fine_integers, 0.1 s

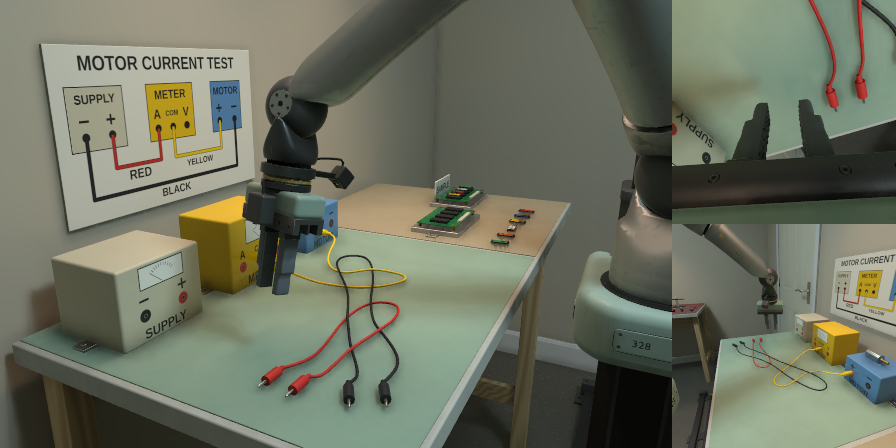R 344 -452 95, 19 -7 -98, 33 94 0, 26. Base. Camera 881 -62 363, -84 -46 -28, -48 88 -1
34393,-45187,9502,4977,28925,-575,2555,0,0,0

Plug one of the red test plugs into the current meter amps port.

37913,-42959,8525,1682,29276,-234,2555,0,-1,0
